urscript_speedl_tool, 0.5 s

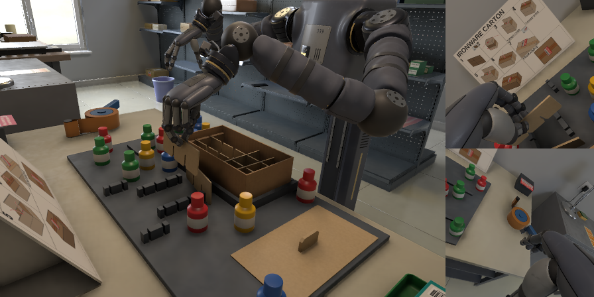R -127 195 1142, 0 100 0, -91 0 -41, 96, tips 15 -12 123, 21 106 124, 4 106 125, -13 107 122, -28 104 102. L -79 241 587, -9 99 -6, 84 11 53, 0, tips 15 -38 124, 23 -54 125, 6 -52 126, -10 -41 62, -21 -40 57. Base. Camera 386, 1 41 91, 100 -3 0

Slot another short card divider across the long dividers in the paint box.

speedl(in_tool([0.000, 0.000, 0.000, 0.00, 0.00, 0.00]), a=5) # right
rq_move(0) # right
set_thumb([0.000, 0.000, 0.000]) # right
set_index([0.000, 0.000, 0.000]) # right
set_middle([0.000, 0.000, 0.000]) # right
set_ring([0.000, 0.000, 0.000]) # right
set_little([0.000, 0.000, 0.000]) # right
speedl(in_tool([0.023, 0.073, -0.046, 0.01, 0.07, 0.68]), a=5) # left
rq_move(255) # left
set_thumb([0.000, 0.000, 0.000]) # left
set_index([0.000, 0.000, 0.000]) # left
set_middle([0.000, 0.000, 0.000]) # left
set_ring([0.000, 0.000, 0.000]) # left
set_little([0.000, 0.000, 0.000]) # left
set_base([0.000, 0.000, 0.000])
